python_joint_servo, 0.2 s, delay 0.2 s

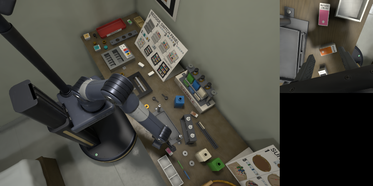R joints 61 49 87 0 44 -1, 286 -411 71, 0 0 -100, -87 -49 0, 57. Torso joints 540. Base. Camera 128 -507 1122, 19 37 -91, 86 -51 -3
arm.servo_j([1.068, 0.856, 1.515, 0.000, 0.768, -0.014])
arm.gripper.move(0.057)
torso.move(0.540)
base.move(0.000, 0.000, 0.000)

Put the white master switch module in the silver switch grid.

arm.servo_j([1.073, 0.881, 1.522, 0.000, 0.736, -0.018])
